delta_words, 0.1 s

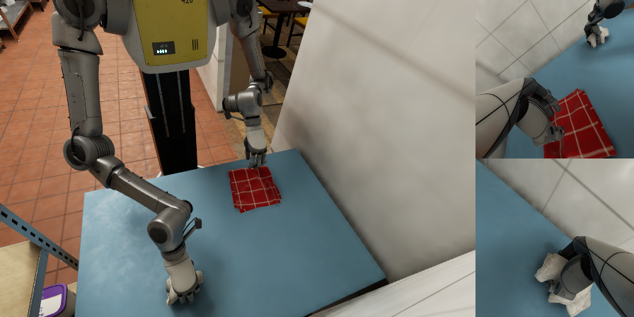R -69 785 167, 0 100 0, 44 0 -90, 11, tips 16 36 134, 24 64 135, 6 64 135, -12 62 132. L 115 669 581, 0 100 0, -35 0 94, 28, tips 15 -28 134, 25 -73 136, 7 -73 135, -11 -73 132. Base. Camera 1642, 7 75 66, 100 -10 0

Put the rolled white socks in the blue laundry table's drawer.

R up 13 close 11t501515495i499492497m500496498r500498500 L right 0 tipaway 0 open 1t500500500i500499500m500500500 B500500500
